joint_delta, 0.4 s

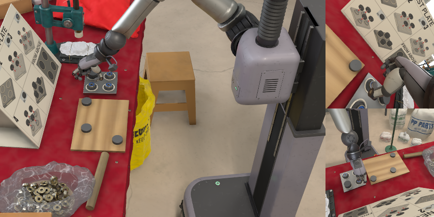R joints 134 13 2 98 77 9 -82, 582 -212 62, 0 1 -100, 99 -16 0, 27, tips 13 12 91, 13 67 91, 5 37 62, -9 34 55. Torso joints 667. Base. Camera 586 1229 1322, -13 -71 -70, -99 14 4

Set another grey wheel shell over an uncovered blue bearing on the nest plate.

R444487568466447521516500t500500500i500500500m500500500r500500500
